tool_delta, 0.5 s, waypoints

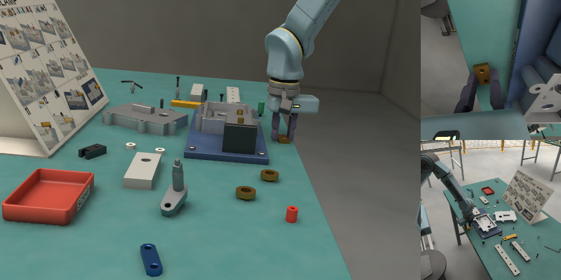R 171 302 995, 0 100 0, -99 0 -15, 23. Base. Camera 317, 3 31 95, 100 -8 0

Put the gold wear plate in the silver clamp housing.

R503511441500500458490
